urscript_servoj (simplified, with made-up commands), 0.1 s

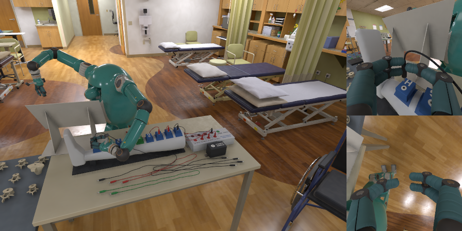R joints 115 98 -98 120 -71 83 -48, 370 -342 259, -1 2 -100, 0 -100 -2, 19, tips 0 -18 130, 12 17 131, -12 18 130. L joints 45 85 -69 69 11 96 142, 390 382 206, 6 -100 2, -100 -6 -5, 2, tips 0 10 129, 12 -8 130, -12 -10 130. Torso joints 474. Base. Camera 865 1336 912, -69 -54 -49, -63 78 2
right: servoj([2.0007, 1.7058, -1.7047, 2.0950, -1.2423, 1.4466, -0.8372])
right: rq_move(218)
right: set_thumb([0.000, -0.018, 0.130])
right: set_index([0.012, 0.017, 0.131])
right: set_middle([-0.012, 0.018, 0.130])
left: servoj([0.7799, 1.4833, -1.2059, 1.1975, 0.1898, 1.6734, 2.4814])
left: rq_move(251)
left: set_thumb([0.000, 0.010, 0.129])
left: set_index([0.012, -0.008, 0.130])
left: set_middle([-0.012, -0.010, 0.130])
set_torso([0.474])
set_base([0.000, 0.000, 0.0000])

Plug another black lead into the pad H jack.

right: rq_move(217)
right: set_thumb([0.000, -0.019, 0.130])
left: servoj([0.7765, 1.4733, -1.2058, 1.1978, 0.1867, 1.6664, 2.4706])
left: rq_move(255)
left: set_thumb([0.000, -0.006, 0.117])
left: set_index([0.012, 0.006, 0.122])
left: set_middle([-0.012, 0.005, 0.121])
set_base([0.000, 0.000, 0.0001])
